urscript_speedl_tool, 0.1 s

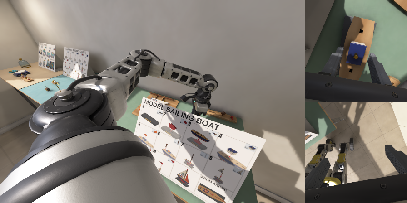R 397 181 -151, 0 100 0, 68 0 -73, 110. L 225 416 376, -2 100 0, 17 0 98, 50. Base. Head 57 39. Camera 1352, 0 63 78, 100 0 0

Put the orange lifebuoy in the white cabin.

speedl(in_tool([0.000, 0.000, 0.000, 0.00, 0.00, 0.00]), a=5) # right
rq_move(0) # right
speedl(in_tool([0.134, 0.000, -0.062, 0.02, 0.14, -0.32]), a=5) # left
rq_move(140) # left
set_base([0.000, 0.000, 0.00])
set_head([0.00, 0.00])
